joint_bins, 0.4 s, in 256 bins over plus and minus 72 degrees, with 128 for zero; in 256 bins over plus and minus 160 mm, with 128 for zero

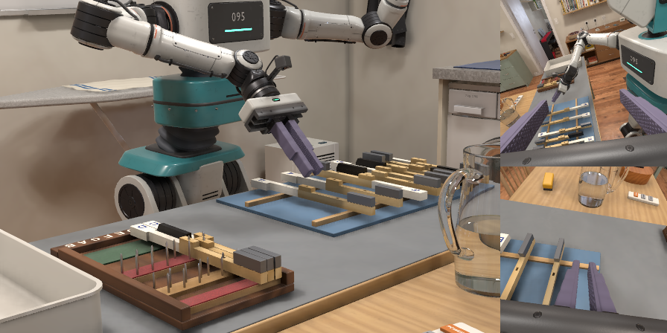R joints 100 59 -117 117 -145 61 89, 579 -300 102, 72 -12 -68, -16 -99 1, 16. L joints 73 51 -16 86 -43 106 -42, 383 221 466, -12 -92 -38, -97 18 -13, 128. Torso joints 312. Base. Camera 1412 -1457 423, -63 74 -22, 77 64 -3

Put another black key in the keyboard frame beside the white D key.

122 98 135 125 131 148 146 31 128 128 128 128 128 128 128 255 129 128 128 128
